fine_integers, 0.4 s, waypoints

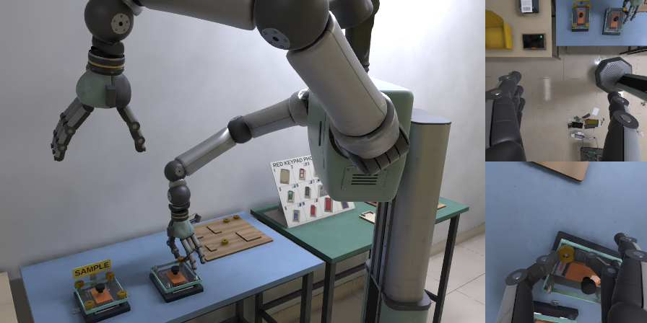R 527 -286 842, 0 -1 -100, -82 57 0, 19, tips 0 -19 144, 23 78 145, 0 18 146, -23 78 145. L 591 258 1387, 20 -17 -97, -87 -49 -9, 126, tips 0 76 145, 23 -74 147, 0 -74 147, -23 -74 147. Base. Camera 337 1012 1588, -2 -96 -29, -100 1 1
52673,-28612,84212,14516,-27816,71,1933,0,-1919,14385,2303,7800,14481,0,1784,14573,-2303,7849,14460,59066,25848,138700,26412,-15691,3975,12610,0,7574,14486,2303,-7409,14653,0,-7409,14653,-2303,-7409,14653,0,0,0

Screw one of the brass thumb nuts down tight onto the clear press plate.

52690,-28649,84370,14326,-27910,59,1979,0,-2024,14386,2303,7774,14449,0,1841,14538,-2303,7923,14465,59165,25809,138671,26419,-15694,3948,12610,0,7574,14486,2303,-7409,14653,0,-7409,14653,-2303,-7409,14653,2,-1,1
